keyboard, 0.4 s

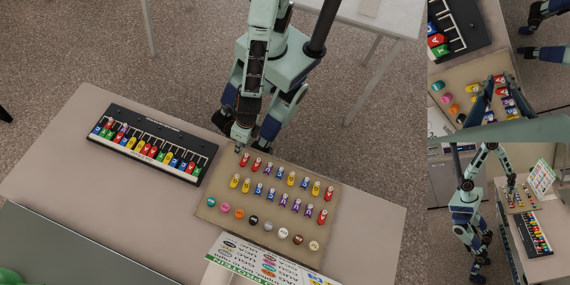R 119 1102 595, 0 100 1, 47 0 88, 28. Base. Camera 1188, 2 87 49, 100 -2 0

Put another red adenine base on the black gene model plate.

> d23 f11 s5
